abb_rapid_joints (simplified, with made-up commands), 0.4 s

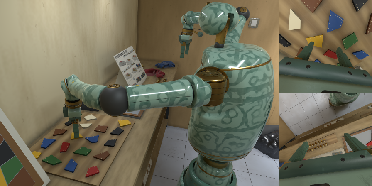R joints 29 135 -3 129 164 -94 53, 307 -362 311, 0 0 -100, 0 100 0, 110. L joints 97 46 -97 74 120 -96 99, 585 340 67, 1 0 -100, -67 74 0, 69. Torso joints 279. Base. Camera 31 909 585, 38 -83 -40, -90 -43 4
T_ROB_R: MoveAbsJ [28.9,134.8,-3.3,128.7,163.8,-94.3,53.1], v10, fine, tool0;
T_ROB_R: g_MoveTo 110.0;
T_ROB_L: MoveAbsJ [96.7,46.0,-96.7,73.5,119.5,-96.4,99.4], v10, fine, tool0;
T_ROB_L: g_MoveTo 69.5;
Set_torso [279.4];
Set_base [0.0,0.0,0.0];

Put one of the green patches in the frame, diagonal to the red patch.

T_ROB_R: MoveAbsJ [28.8,134.8,-3.3,128.6,163.7,-94.3,53.1], v10, fine, tool0;
T_ROB_L: MoveAbsJ [94.6,52.1,-94.7,62.5,120.0,-96.3,93.1], v300, fine, tool0;
